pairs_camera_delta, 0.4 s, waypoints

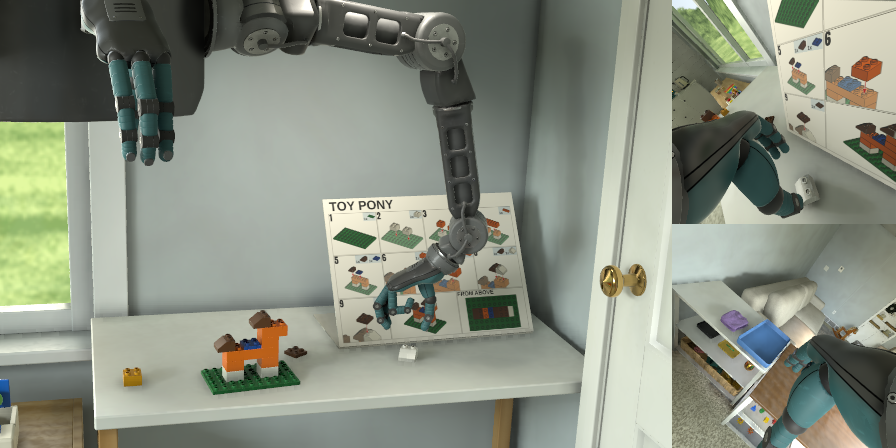R -184 -83 970, -3 96 26, 41 25 -88, 96, tips 15 -12 123, 21 106 124, 4 106 125, -13 107 122. L 134 188 1934, -4 96 26, 99 8 -14, 56, tips 15 -11 124, 24 -82 125, 6 -82 125, -10 -40 66. Base. Camera 1535, 3 -96 -26

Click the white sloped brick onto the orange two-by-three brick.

R: position x=+0 y=+0 z=+0 | L: position x=+8 y=+14 z=+7 rotation rx=+0.2 ry=+6.3 rz=+1.4 thumb thumb_x=+0 thumb_y=+0 thumb_z=+0 index index_x=+0 index_y=-1 index_z=+0 middle middle_x=+0 middle_y=+0 middle_z=+0 ring ring_x=+0 ring_y=+0 ring_z=+0 | base forward=+0 left=+0 turn_left=+0.0
